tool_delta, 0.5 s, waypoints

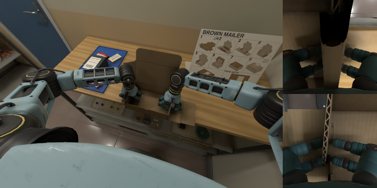R 156 572 265, -7 96 -26, -96 0 27, 9, tips 19 -14 108, 19 12 108, -19 10 102, -19 -10 102. L -62 574 337, 1 100 1, -96 1 29, 8, tips 19 13 107, 19 -11 106, -19 -10 106, -19 12 107. Base. Head 17 57. Camera 1427, 0 84 54, 100 0 0

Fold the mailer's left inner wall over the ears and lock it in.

R496500501500500500499t500500500i500500500m500506506r500493507 L500501514500501500497t500500500i500502500m500501501r500497500 B500500500 E500500
